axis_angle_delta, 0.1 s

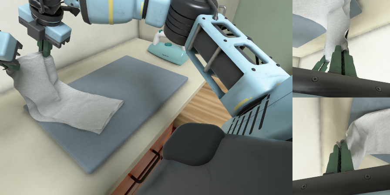R 700 -238 1102, 54 13 -83, -76 -35 -55, 3. L 650 -138 1114, 54 -36 -76, 72 67 20, 3. Head -52 40. Camera 174 -67 1299, 47 -61 -64, -79 -61 0

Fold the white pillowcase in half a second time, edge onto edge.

right position: -3.2 -2.0 -4.0; rotation: -0.45 0.90 0.01 2.5; gripper: 0.5
left position: -3.0 -1.7 -4.0; rotation: 0.56 0.43 -0.70 2.8; gripper: 0.6
